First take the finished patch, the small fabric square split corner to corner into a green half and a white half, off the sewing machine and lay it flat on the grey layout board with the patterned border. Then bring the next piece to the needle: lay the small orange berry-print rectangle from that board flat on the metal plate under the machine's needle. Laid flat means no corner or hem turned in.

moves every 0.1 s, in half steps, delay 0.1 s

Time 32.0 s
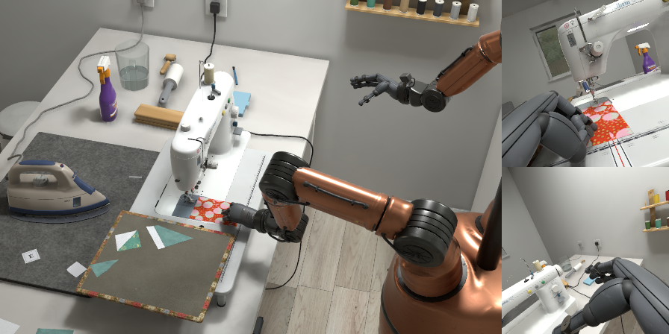C540 R585788673408537489487496599081t513490603i518589604m503590605r489590602e668715624 L499861626461570559588548502000t518463568i515462604m505463562r491466555e532774565

L477494504
L480494504
L481500503i500499500
L481506503
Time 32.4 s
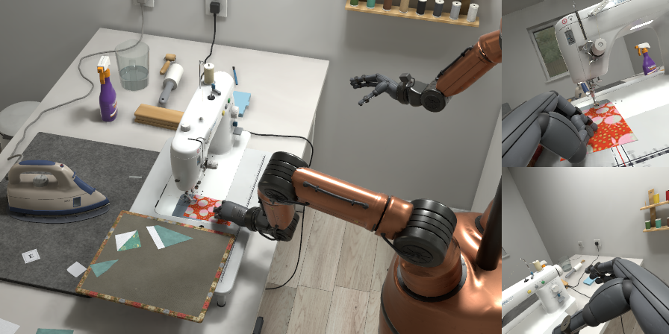C540 R585788673408537489487496599081t513490603i518589604m503590605r489590602e668715624 L495860627461570560588548501000t518463568i515462604m505463562r491466555e532774564

L477508504i499498501
L471504506i499497501
L468504506i499498501
L468504506i500498501
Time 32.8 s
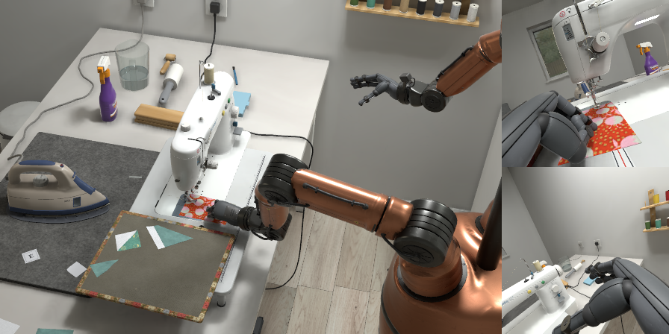C540 R585788673408537489487496599081t513490603i518589604m503590605r489590602e668715624 L489861629461570560588548501000t518463568i515461604m505463562r491466555e532776564

L473504505
L481504503i500499500
L489504502
Li499499500
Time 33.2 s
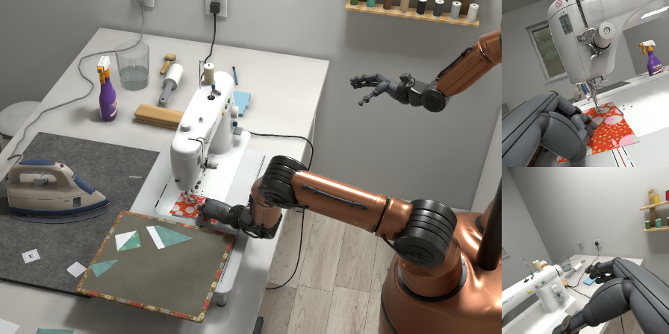C540 R585788673408537489487496599081t513490603i518589604m503590605r489590602e668715624 L484861630461570560588548501000t518463568i515460604m505463562r491466555e532777564

Li499497501
Li499498501
Li499497501
hold
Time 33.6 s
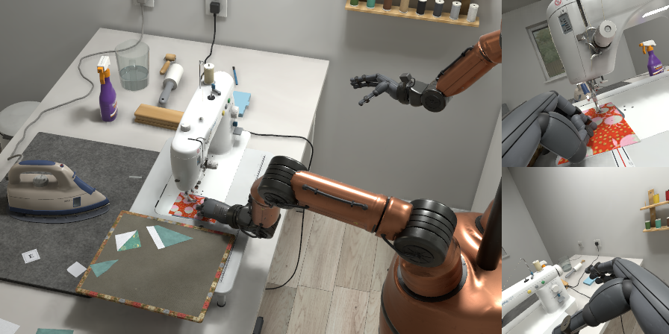C540 R585788673408537489487496599081t513490603i518589604m503590605r489590602e668715624 L484861630461570560588548501000t518463568i514459605m505463562r491466555e532777564

L502500499
L502490499i500501500
L502476496
L508460491500502500500
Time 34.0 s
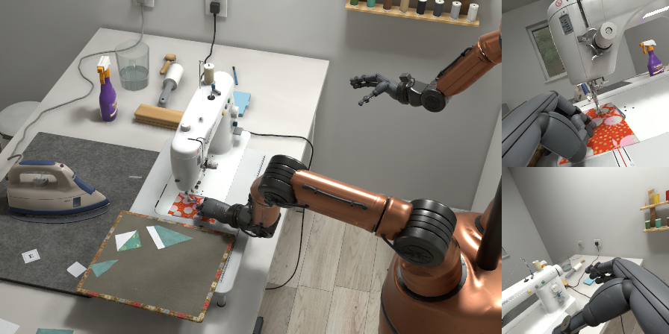C540 R585788673408537489487496599081t513490603i518589604m503590605r489590602e668715624 L484859629461571559588548501000t518463568i514459605m505463562r491466555e532774564

L516450479i500501500
L527444458
L537442442e499434456
L542442435
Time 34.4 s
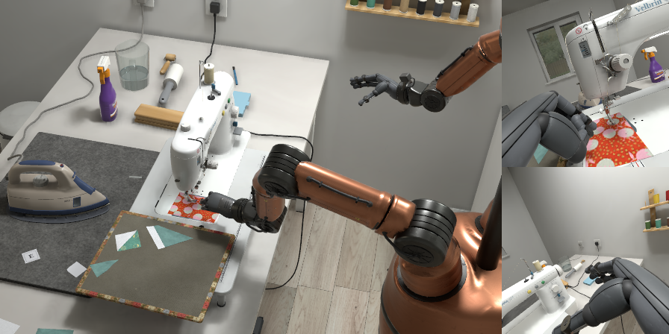C540 R585788673408537489487496599081t513490603i518589604m503590605r489590602e668715624 L489848621462571560588547500000t518463568i514460605m505463562r491466555e532761557

L542444438
L537452447
L529460454
L524470464
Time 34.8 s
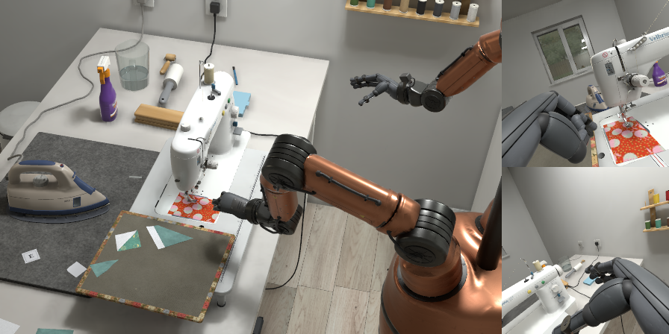C540 R585788673408537489487496599081t513490603i518589604m503590605r489590602e668715624 L497837609462571560588547500000t518463568i514460605m505463562r491466555e534749549

L518476474
L510488487
L502496496
hold
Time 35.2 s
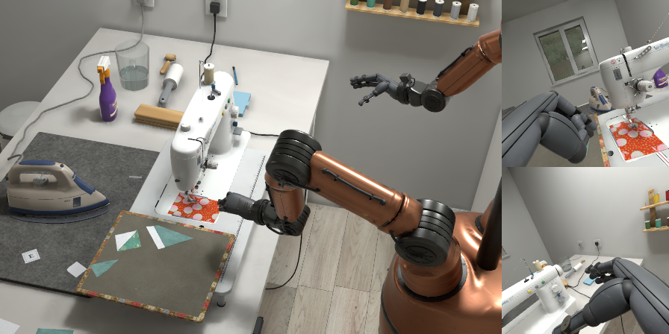C540 R585788673408537489487496599081t513490603i518589604m503590605r489590602e668715624 L500834606462571560588547500000t518463568i514460605m505463562r491466555e535746547

hold
Li500499500
Lt500499507i499490502m500500505r500500502
Lt498510527i498475504m499494522r500501515
Lt496531536i501463502m498473538r499489536
Lt495545526i503463499m499453535r498455544
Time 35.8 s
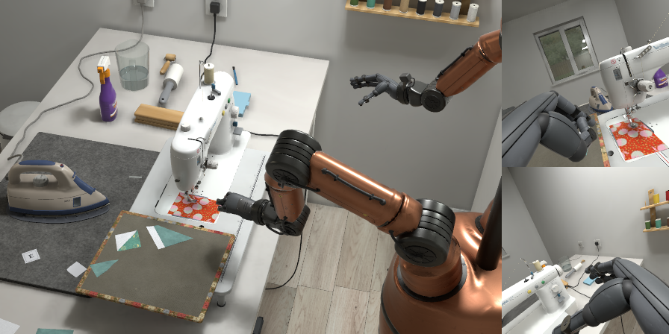C540 R585788673408537489487496599081t513490603i518589604m503590605r489590602e668715624 L499834606462571560588547500026t515479600i514433608m504450595r491463583e535746547

Lt497535511i504473496m499458519r499450531
Lt499521500i503483496m500472504r499460510
Lt500509499m500487500r500480499
Lt500505499r500490498
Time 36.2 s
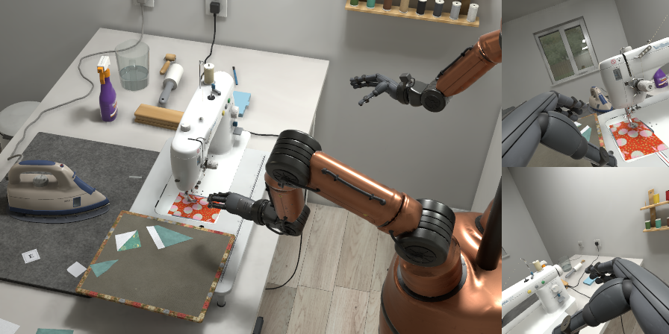C540 R585788673408537489487496599081t513490603i518589604m503590605r489590602e668715624 L499834606462571560588547500081t513509604i518413605m504412605r490414603e535746547

Li500498499
hold
hold
hold
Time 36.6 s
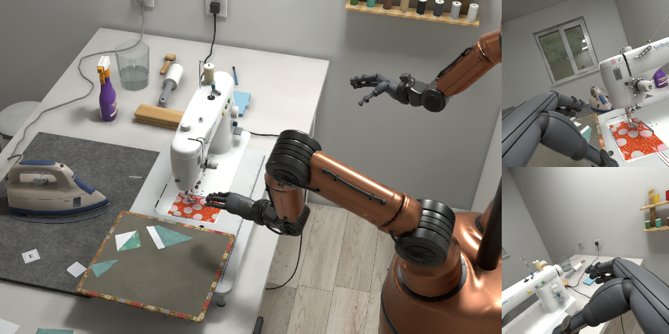C540 R585788673408537489487496599081t513490603i518589604m503590605r489590602e668715624 L499834606462571560588547500081t513511603i517414605m504410605r490411602e535746547

hold
hold
hold
hold
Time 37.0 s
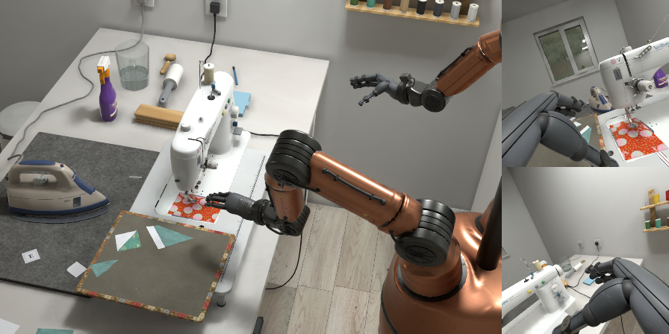C540 R585788673408537489487496599081t513490603i518589604m503590605r489590602e668715624 L499834606462571560588547500081t513511603i517415605m504410605r490410602e535746547

hold
hold
